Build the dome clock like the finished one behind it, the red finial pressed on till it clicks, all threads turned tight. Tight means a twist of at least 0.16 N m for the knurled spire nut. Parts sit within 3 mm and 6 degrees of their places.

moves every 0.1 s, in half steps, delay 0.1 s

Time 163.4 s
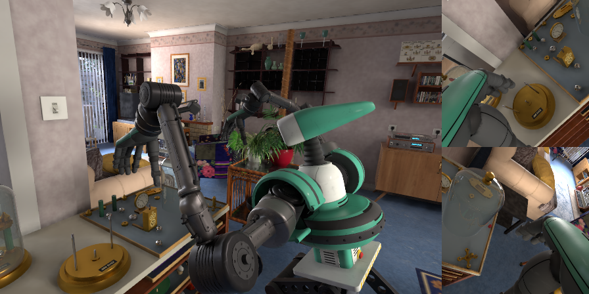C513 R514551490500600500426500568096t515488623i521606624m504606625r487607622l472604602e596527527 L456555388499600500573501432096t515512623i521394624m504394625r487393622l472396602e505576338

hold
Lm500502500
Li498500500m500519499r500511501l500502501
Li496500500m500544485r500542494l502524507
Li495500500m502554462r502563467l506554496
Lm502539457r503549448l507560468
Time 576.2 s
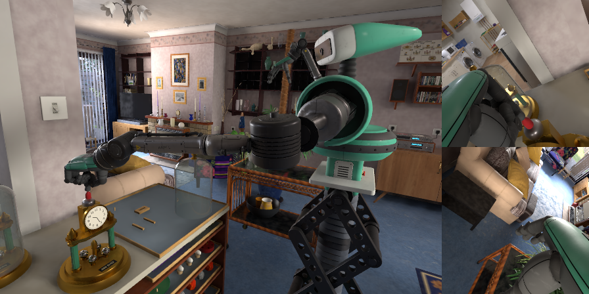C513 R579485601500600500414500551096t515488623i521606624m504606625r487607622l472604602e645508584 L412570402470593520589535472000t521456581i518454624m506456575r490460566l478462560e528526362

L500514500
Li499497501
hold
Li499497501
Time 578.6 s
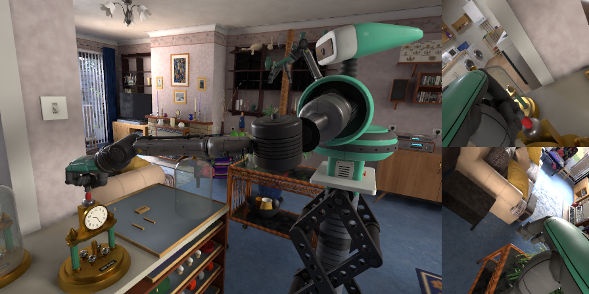C513 R580485601499600500414500551096t515488623i521606624m504606625r487607622l472604602e645508584 L412571402467592521588538472000t521456581i517452624m506456575r490460566l478462560e528527363

L501556498i500502499
hold
hold
L498558499
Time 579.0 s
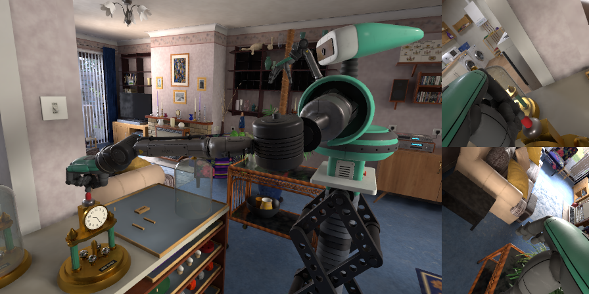C513 R581486602499600500414500551096t515488623i521606624m504606625r487607622l472604602e645508584 L412571402467592522588538472000t521456581i517453624m506456575r490460566l478462560e528527363

L500560500
L500562500i500502499
L500564500
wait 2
L498556499i500501500
L498548499
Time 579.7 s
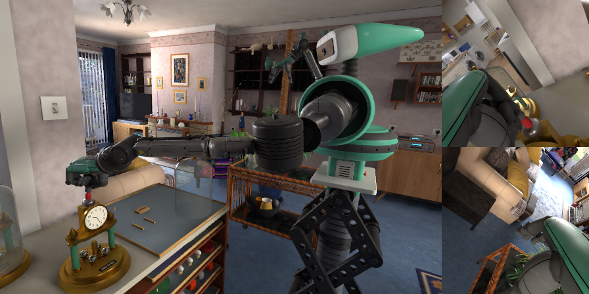C513 R581486602499600500414499551096t515488623i521606624m504606625r487607622l472604602e645508584 L412571402466592522588539472000t521456581i517453624m506456575r490460566l478462560e528527363

L498540499
L500532500i500501500
L500524500
L498516499
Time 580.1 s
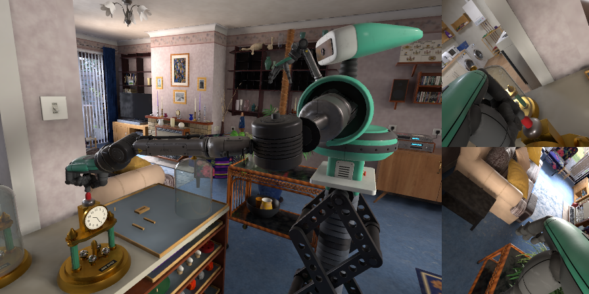C513 R580485601500600500414500551096t515488623i521606624m504606625r487607622l472604602e645508584 L412571402468592521588537472000t521456581i517452625m506456575r490460566l478462560e528527362

L497506501
L499498502
L500490500
L500484500
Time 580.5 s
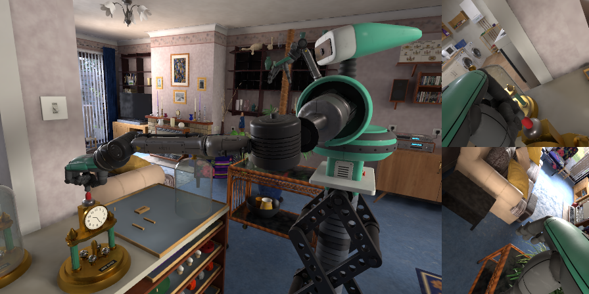C513 R579485601500600500414500551096t515488623i521606624m504606625r487607622l472604602e645508584 L412571402470593521589535471000t521456581i517452624m506456575r490460566l478462560e528526362

L500478500
L502476501i500499500
L500484500
hold
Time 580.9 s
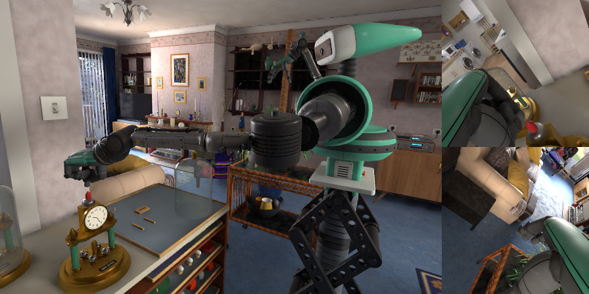C513 R579485601500600500414500551096t515488623i521606624m504606625r487607622l472604602e645508584 L412567402470593520589535471000t521456581i517453624m506456575r490460566l478462560e528525362

hold
hold
hold
Lt500500502i500497501
Lt499502517i499483504m499499511
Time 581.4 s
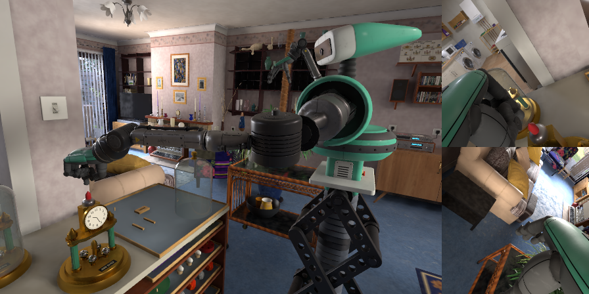C513 R579485601500600500414500551096t515488623i521606624m504606625r487607622l472604602e645508584 L412566402470593520589535471000t521456581i517452624m506456575r490460566l478462560e528525362

Lt496519538i501462504m499488533
Lt495542539i503454500m499458546
Lt495552523i504463496m501445535l501499500
Li506479495m501453515
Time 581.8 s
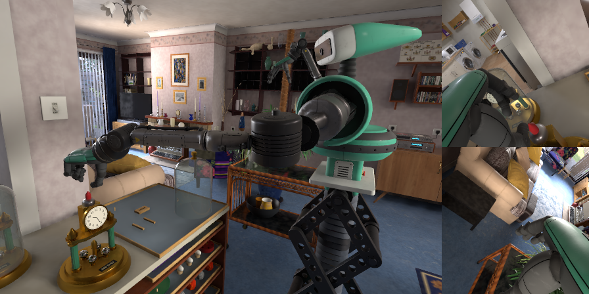C513 R579485601500600500414500551096t515488623i521606624m504606625r487607622l472604602e645508584 L412566402470593520589535471050t517484623i519408628m505431619r490460566l478462560e528525362

Lt499518498m501474502
hold
hold
hold
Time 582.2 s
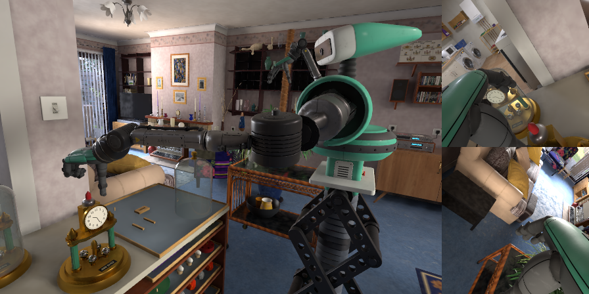C513 R579485601500600500414500551096t515488623i521606624m504606625r487607622l472604602e645508584 L412566402470593520589535471096t515512623i524395624m506394625r490460566l479461560e528525362

L500502500499500497500t500495501i500511501m500506500
L500502500496500494500t500489501i500516501m500512500
L499506502493500491500t500487501i500516501m500512500
L499510504491500486500t500488500i500514500m500512500e482506519
L496510505489500483500t500489500i500514500m500512500
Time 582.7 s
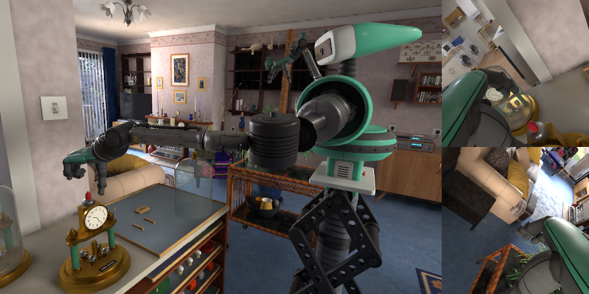C513 R579485601500600500414500551096t515488623i521606624m504606625r487607622l472604602e645508584 L412567402474595518590530470079t515501625i524410625m506404625r490460566l479461560e527526363

L496510505488502482500t500488500i500513500m500512500
L497512503486502482500t500488500i500510500m500512500
L497512503488500482500t500489500i500504500m500512500
L499512504488500482500t500490500i500503500m500506500
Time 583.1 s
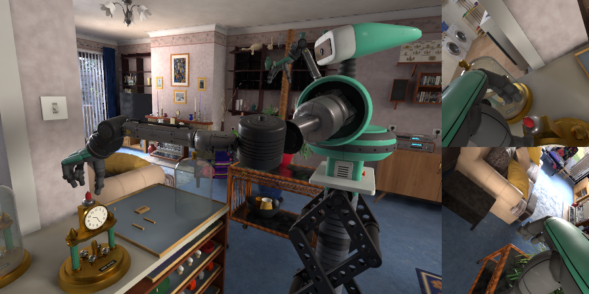C513 R579485601500600500414500551096t515488623i521606624m504606625r487607622l472604602e645508584 L412569402487599509593515467049t515487625i524427625m506419625r490460566l479461560e522528370

L499510504489500485500t500495499i500504499m500502499r500500499l500500499
L499508504491500490500t500501500i500501500m500502500r500499500l501500500
L499506502496500494500t500499500m500501500r500499500
L501506498t501488498i499503500m500505499r500500499l500500499
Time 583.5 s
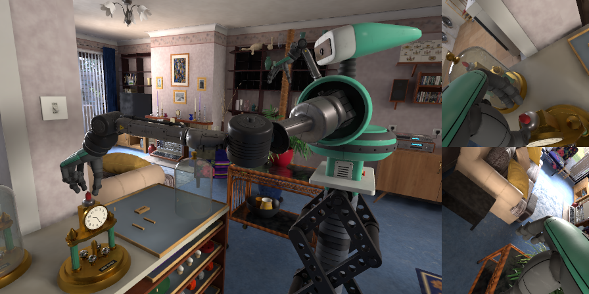C513 R579485601500600500414500551096t515488623i521606624m504606625r487607622l472604602e645508584 L411572403498600502594502467036t515479624i524430625m506426625r490460566l479461559e517529376

L500508500t500498500i500500501m500501500r500501500l500501500
L500508500t500494499i500503500m500503500l500500499
L500508500t499505501i500498500m500500501r500500501l500500501
L500508500i500498500
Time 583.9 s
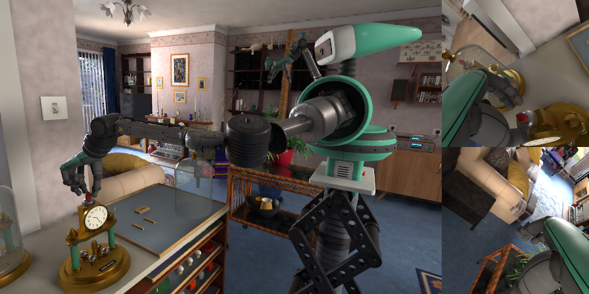C513 R579485601500600500414500551096t515488623i521606624m504606625r487607622l472604602e645508584 L412574402499600501594501467029t515474624i524431625m506429625r490460566l479461559e516529377

L500506500
hold
hold
Lt500497500i500503500m500503500
Lt500495500i500505500m500505500
